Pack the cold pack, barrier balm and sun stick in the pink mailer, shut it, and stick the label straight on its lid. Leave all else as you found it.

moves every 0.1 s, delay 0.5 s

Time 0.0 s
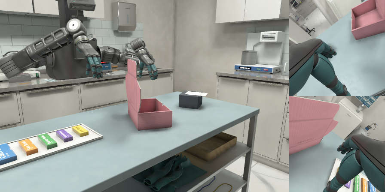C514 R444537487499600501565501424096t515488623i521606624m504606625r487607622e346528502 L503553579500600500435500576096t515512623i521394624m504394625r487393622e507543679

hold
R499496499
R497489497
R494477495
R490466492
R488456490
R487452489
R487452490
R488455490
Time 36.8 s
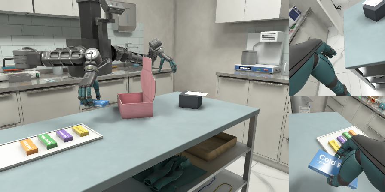C514 R445568485519598495471501404047t515512624i521573625m504574625r488574622e351522521 L541553654500600500411500546096t515512623i521394624m504394625r487393622e508543748

R536498546500487501500
R536499546500486501500
R535500545500487501500
R532500542500488501500
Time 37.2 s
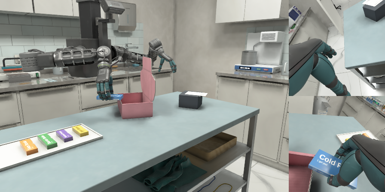C514 R460566505519598499490501401047t515512624i521573625m504574625r488574622e361525517 L541553654500600500411500546096t515512623i521394624m504394625r487393622e508543748

R525500533500490500500
R517500522500493500500
R508500511
R503500504500499500500
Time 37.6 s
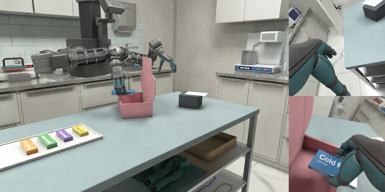C514 R475565524518598502509500400047t515512624i521573625m504574625r488574622e377526514 L541553654500600500411500546096t515512623i521394624m504394625r487393622e508543748

R500500500
hold
hold
hold
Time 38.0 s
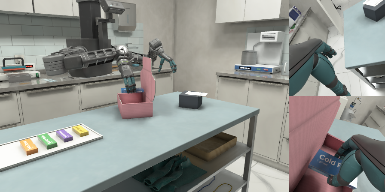C514 R484565536517598504521500402047t515512624i521573625m504574625r488574622e392529514 L541553654500600500411500546096t515512623i521394624m504394625r487393622e508543748

R502508502
R503518503e502502500
R502532503
R501539501
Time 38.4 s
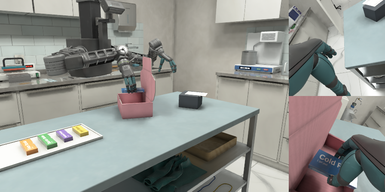C514 R484565536517598504521500402047t515512624i521573625m504574625r488574622e392529514 L541553654500600500411500546096t515512623i521394624m504394625r487393622e508543748

R500538500
R500531500
R500523499
R500517499
R500509500
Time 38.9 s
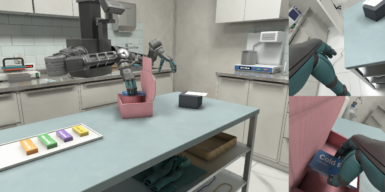C514 R485572537517598504521500402047t515512624i521573625m504574625r488574622e392530515 L542554654500600500411500546096t515512623i521394624m504394625r487393622e508543748

Rt501512499i499493499m500497499r500498500
Rt500504500i500498500m500499500r500499500
Rt500499500i500501500m500501500r500501500
Rt500497500i500503500m500503500r500504500
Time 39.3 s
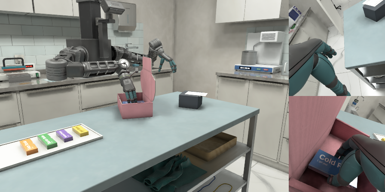C514 R485585537517598504521500402047t515512624i521573625m504574625r488574622e392535515 L541553654500600500411500546096t515512623i521394624m504394625r487393622e508543748

Rt500495500i500505500m500505500r500506500
Rt500494500i500511500m500510500r500511500
Rt500497500i500509500m500508500r500508500
Rt500502500i500505500
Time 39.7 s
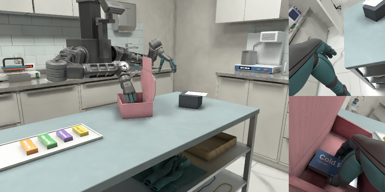C514 R485588537517598504521500402048t516511624i521574626m504574625r488574622e392536515 L541553654500600500411500546096t515512623i521394624m504394625r487393622e508543748

hold
hold
R500492500
R500481500
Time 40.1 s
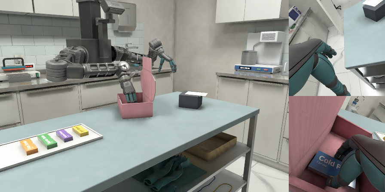C514 R485588537517598504521500402058t515506624i521580626m504580625r488580622e392536515 L541553654500600500411500546096t515512623i521394624m504394625r487393622e508543748

R500465499
R498456496t500506500i500496500m500495500r500495500e498482498
R489457483499504500500
R479467469499509501500i500496500m500495500r500495500
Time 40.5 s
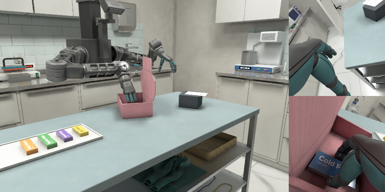C514 R485587537517598504521500402062t515508624i521585626m504585625r488585622e392536515 L541553654500600500411500546096t515512623i521394624m504394625r487393622e508543748

R472481459499513501500t500501500i500499500m499500500
R470489454499514501500t500506500i500497500m500499500
R468496452499514501500t500502500i500499500
R468499451500513500500t500507499i500495499m500497500
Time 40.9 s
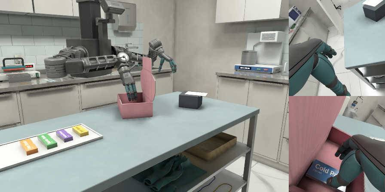C514 R485573536517598504521500402057t516511624i521583626m504582625r488583622e392532515 L542553654500600500411500546096t515512623i521394624m504394625r487393622e508543748

R468502452500513500500t499499500i500499500m500499500
R468504452500514500500
R468505452500514500500
R468505452500513499500
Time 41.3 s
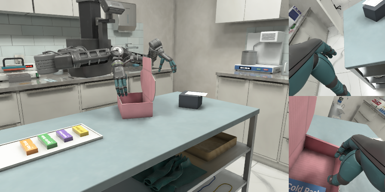C514 R473565519516599499503499400049t516516624i521580626m504580625r488580622e381527514 L541553654500600500411500546096t515512623i521394624m504394625r487393622e508543748

R468506453500513499500t500499500
R467507453500513499500
R468508453500513500500
R468507453500513500500
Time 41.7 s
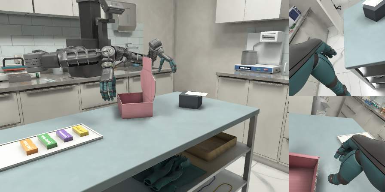C514 R460566499516599496484499401047t515516624i521578626m504578625r488580622e367526516 L541553654500600500411500546096t515512623i521394624m504394625r487393622e508543748

R468507453500513499500
R468507452500514499500
R468507452500514500500
R469507453500513500500
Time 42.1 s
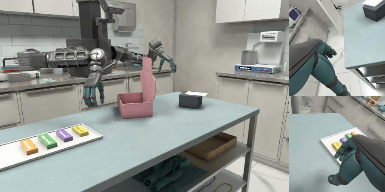C514 R447569479516599494466500406048t515515624i521578626m504578625r488579622e358524518 L541553654500600500411500546096t515512623i521394624m504394625r487393622e508543748

R469506453499513500500
R469506453499514500500
R470505454500513500500
R473503457500512500500
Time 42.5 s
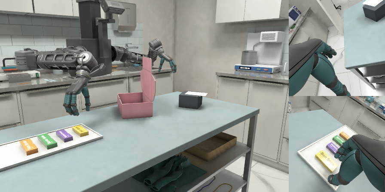C514 R434572460515598492449501414048t515515624i521578626m504578625r488579622e354523520 L541553654500600500411500546096t515512623i521394624m504394625r487393622e508543748

R478502467499509501500e514501495
R485502478499507501500e511500496
R493501489e506499497
hold
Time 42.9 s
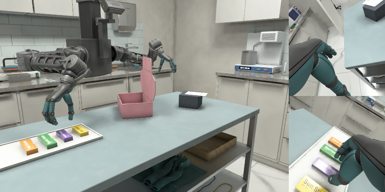C514 R421575440513598489434501425048t515515624i521578626m504578625r488579622e356524519 L541553654500600500411500546096t515512623i521394624m504394625r487393622e508543748

hold
hold
R500508500
R500516499t500501500i500499500r500498500
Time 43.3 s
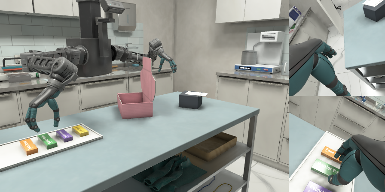C514 R413575428511599487425500434048t515515624i521578626m504578625r488579622e362525517 L541553654500600500411500546096t515512623i521394624m504394625r487393622e508542748

R500523500t500505499i500496499m500499500
R500525500t500505500i500496500m500496500r500495500
R500522500i500497500m500499500
R500517500m500497500
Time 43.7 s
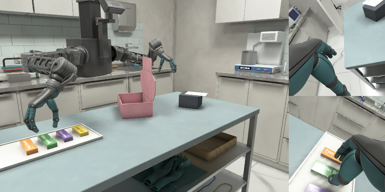C514 R413575427511599487425500434048t515515624i521578626m504578625r488579622e363525517 L541553654500600500411500546096t515512623i521394624m504394625r487393622e508543748

R500509500t500504500i500497500m500499500
Rt501509499i500494499m500498500r500495499
Rt501513498i500492499m500497500
Rt501513497i500492498m500496500r500494500
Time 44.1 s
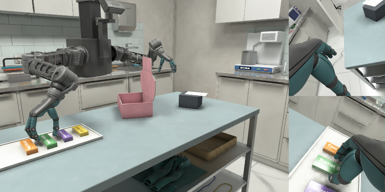C514 R413585427511599487425500434041t515519624i521575625m504576625r488576622e363527517 L541553654500600500411500546096t515512623i521394624m504394625r487393622e508543748

Ri500492498m500495500r500498500
R502505502i500491498
R502497503t500511497r500497499
R503488505501499498500
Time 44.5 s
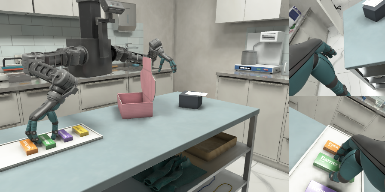C514 R412586427510598486425498434033t515525624i521571625m504574624r488572622e364527517 L541554653500600500411500546096t515512623i521394624m504394625r487393622e508543748

R511479514500495498500
R522476526500491499500t500507499i499495499m500499500r500498500
R531481538500488500500
R535487544500486500500
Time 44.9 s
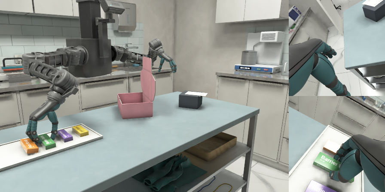C514 R413586427510599486425498434030t516526624i521570625m504570624r488570622e364528517 L541554653500600500411500546096t515512623i521394624m504394625r487393622e508543748

R537490545500485500500t500509498i500494499
R537491544500485500500t500511498i500493499r500498499
R537490544501486500500t500512497i500492499m500498500
R537491545501486500500
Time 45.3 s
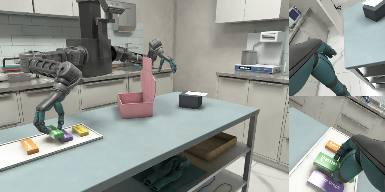C514 R421578437513598487432499426030t516525624i521570625m504571625r487570622e359525518 L541553653500600500411500546096t515512623i521394624m504394625r487393622e508543748

R538490545501485499500t499511497m500497499
R537490544501485499500t499509498i500493498r501499500
R537490544501485500500
R537490544501485500500i500494499m500499500e514500495
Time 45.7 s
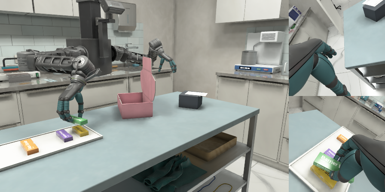C514 R434575453515598489447499415030t516526624i521570625m504571625r487570622e357524519 L541553654500600500411500546096t515512623i521394624m504394625r487393622e508543748

R537489544501485500500e517499495
R537490544501485500500e520501494
R537492545500485500500e523501494
R537493545500485500500e524501495
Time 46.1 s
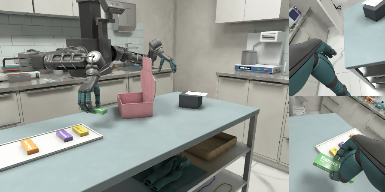C514 R449571471517598494465500406030t515525624i521569625m504570625r488570622e359525518 L541553654500600500411500546096t515512623i521394624m504394625r487393622e508543748

R537495545500485500500e528503496
R537498545500485500500e532506497
R536500544500485500500e533505498
R533501541500486500500e530504499
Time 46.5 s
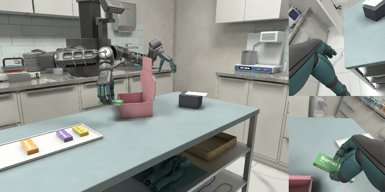C514 R464567490518598498486501401030t515525624i521570626m504571625r488570622e366525516 L541554654500600500411500546096t515512623i521394624m504394625r487393622e508543748

R526501532500489500500e525502500
R518501522500492500500
R509501511
hold
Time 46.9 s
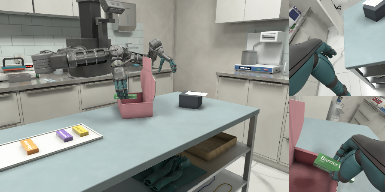C514 R479565509518598501507500400030t515525624i521570626m504571625r488570622e378526514 L542553654500600500411500546096t515512623i521394624m504394625r487393622e508543748

hold
hold
R501509500
R501519500500501500500t501509498m500498499
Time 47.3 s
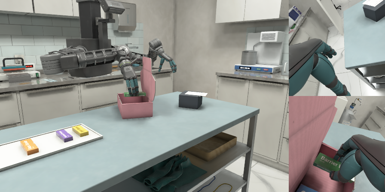C514 R489565521517598504521500402030t515525624i521570626m504571625r488570622e388527514 L542553654500600500411500546096t515512623i521394624m504394625r487393622e508543748

R501532500
R501538499
R500538499
R500531500
R500523500
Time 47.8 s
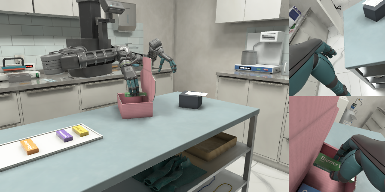C514 R489566521517598504521500402030t515525624i521570626m504571625r488570622e389528514 L541553654500600500411500546096t515512623i521394624m504394625r487393622e508543748

R500517500
R500509500
Rt501507499i500495499r500499500
Rt500502500i500498500m500499500
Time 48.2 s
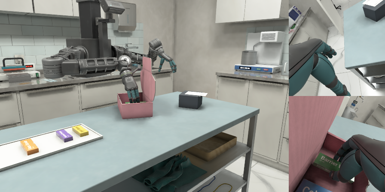C514 R489580521517599504521500402030t515525624i521570626m504570624r488570622e389532515 L541553654500600500411500546096t515512623i521394624m504394625r487393622e508543748

Rt500499500i500501500m500501500r500501500
Rt500497500i500504500m500504500r500504500
Rt500495500i500506500m500506500r500506500
Rt500496500m500504500
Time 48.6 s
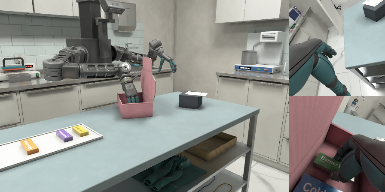C514 R489588521517598504521500402030t515525624i521570626m504570624r488570622e389535515 L541553654500600500411500546096t515512623i521394624m504394625r487393622e508543748

Rt500497500m500501500r500503500
Rt500498500m500500501
hold
hold
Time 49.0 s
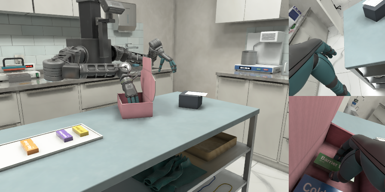C514 R489588521517598504521500402033t515523624i521571626m504571625r488571622e389535515 L541553654500600500411500546096t515512623i521394624m504394625r487393622e508543748

R500492500e500494499
R500481500
R500466499
R498458498500501500500t500497500i500503500m500503500r500503500
R491457489500506500500
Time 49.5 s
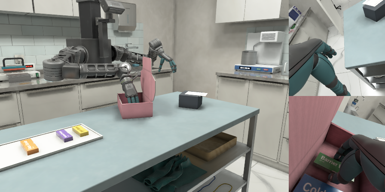C514 R489588521517598504521500402042t515518624i521576626m504575625r488576622e389535515 L541553654500600500411500546096t515512623i521394624m504394625r487393622e508543748

R482463478499511501500i500502500
R474476467499516501500
R469488461500518500500
R467497459500519500500e476493500
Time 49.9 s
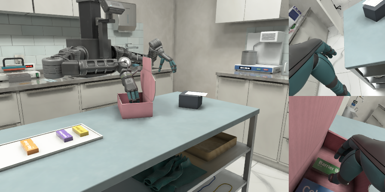C514 R489576521517598503520500402043t515518624i521576626m504576626r488577622e388531514 L541553654500600500411500546096t515512623i521394624m504394625r487393622e508543748

R467501458500519500500
R467503457500520500500
R467506457500520500500
R467508457500519500500
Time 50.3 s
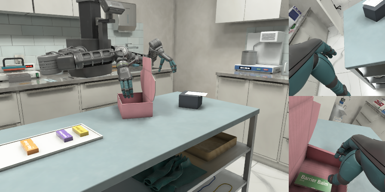C514 R480565508517599499500499400048t515516624i521578626m504578626r488579622e382528514 L542553654500600500411500546096t515512623i521394624m504394625r487393622e508543748

R467510456500519500500
R467510456500519500500
R468511457500519500500
R468511457500520500500
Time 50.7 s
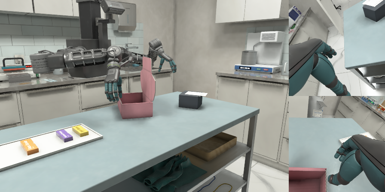C514 R468566493517599496476500403048t515516624i521578626m504578626r488579622e375526514 L541553654500600500411500546096t515512623i521394624m504394625r487393622e508543748

R469510457500520500500
R471509459500518500500e500499500
R473508463499516500500e503498499
R479506471499513500500
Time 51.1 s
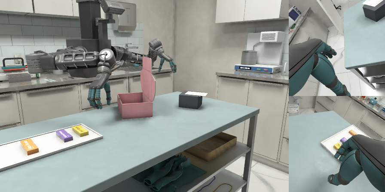C514 R454570475515599492451500413048t515516624i521578626m504578626r488579622e369526515 L541553654500600500411500546096t515512623i521394624m504394625r487393622e508543748

R485504480499509500500
R493502490500505500500
hold
R500500500
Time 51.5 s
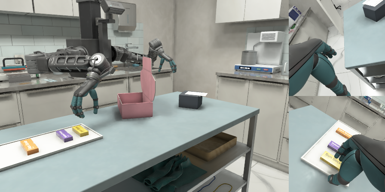C514 R442574458512599489430501429048t515516624i521578626m504578626r488579622e368527516 L541553654500600500411500546096t515512623i521394624m504394625r487393622e508543748

hold
R500501500
R500508500
R500515499t500504500i500496500m500496500r500495500
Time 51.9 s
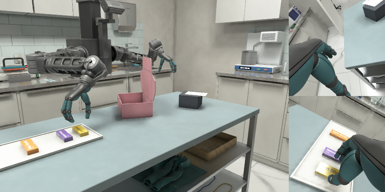C514 R436575450511598487422500437048t515516624i521578626m504578626r488579622e370527515 L541554654500600500411500546096t515512623i521394624m504394625r487393622e508543748

R499522500t500505500i500497500m500498500
R500525500t500504500i500496500m500496500
R500523500t500505499i500497499
R500516500t500499500i500499500m500499500
R500509500t500499500m500499500
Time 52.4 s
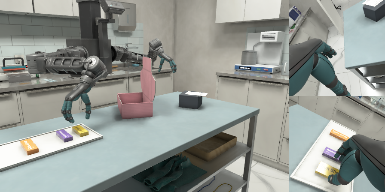C514 R436576450511598487422500437048t515516624i521578626m504578626r488579622e370527515 L541553654500600500411500546096t515512623i521394624m504394625r487393622e508543748

hold
hold
Rt500505500i500494500m500496501r500495500
hold
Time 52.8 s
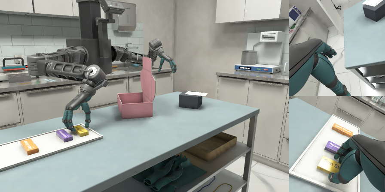C514 R436586450511599487422500437039t515520624i521574625m504574626r488574622e370529515 L541553654500600500411500546096t515512623i521394624m504394625r487393622e508543748

Ri500494500m500496500r500495500
Rt500499500i500498500m500495500r500494500
Rm500495500
Rr500500499
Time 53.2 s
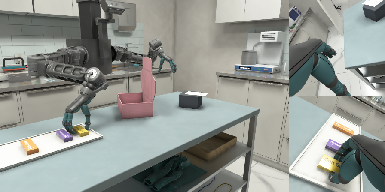C514 R436587450511598486422500437039t515520624i521574626m504573625r488574622e370529515 L541553653500600500411500546096t515512623i521394624m504394625r487393622e508543748

Ri500498499m500501500r500499500
Rt500508499i500495499m500500499r500499500
Rt501513497i500493498m500498499r500499500
Rt501516496i500491498m500496499r500497499
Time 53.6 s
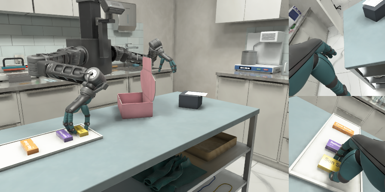C514 R436587450511598486422500437032t515522625i521569626m504569625r488568622e370529515 L541554653500600500411500546096t515512623i521394624m504394625r487393622e508543748

R501500501t501515497
R501493501
R502484503
R507475513500495500500t500512498i500492498m500497500
